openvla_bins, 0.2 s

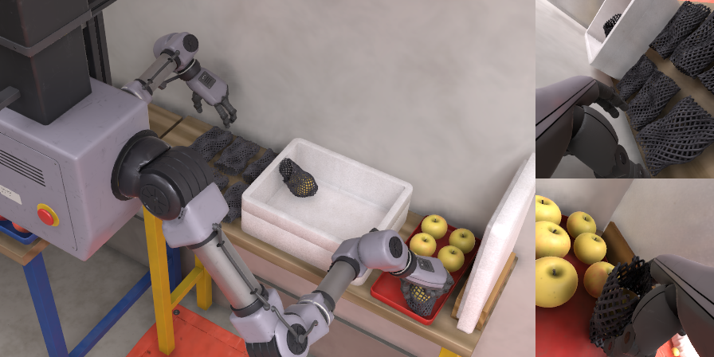R 349 251 1677, 9 70 70, 98 -19 7, 56, tips 15 9 124, 24 82 126, 5 78 125, -12 43 56, -28 40 51. L -145 -171 2029, 10 55 83, -85 -38 36, 81, tips 15 1 125, 25 -95 125, 5 -95 126, -11 -40 65, -27 -37 59. Base. Camera 1376, 3 -73 -69

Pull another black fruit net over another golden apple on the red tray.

129 109 112 127 126 127 109 128 128 128 128 128 128 128 128 128 128 128 128 128 128 128 128 128 128 128 128 128 217 128 128 128 128 128 128 128 128 128 128 128 128 128 128 128 128 128 128
